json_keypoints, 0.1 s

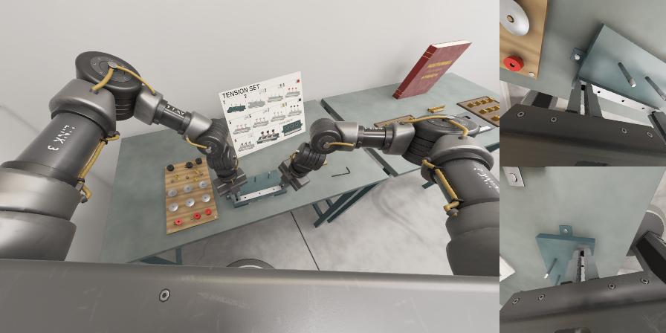R 467 -125 43, 5 23 -97, -81 -56 -18, 8. L 404 64 43, -20 -17 -97, 53 -84 4, 8. Base. Camera 123 2 644, 59 2 -81, 3 -100 0
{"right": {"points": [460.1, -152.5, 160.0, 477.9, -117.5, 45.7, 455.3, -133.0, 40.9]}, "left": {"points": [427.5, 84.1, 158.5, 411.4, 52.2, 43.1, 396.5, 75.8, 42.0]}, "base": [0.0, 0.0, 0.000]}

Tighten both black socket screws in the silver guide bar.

{"right": {"points": [460.3, -152.6, 159.8, 474.9, -119.8, 44.9, 458.6, -131.0, 41.4]}, "left": {"points": [422.2, 89.0, 158.3, 410.3, 56.8, 42.9, 396.3, 71.5, 42.0]}, "base": [0.0, 0.0, 0.001]}
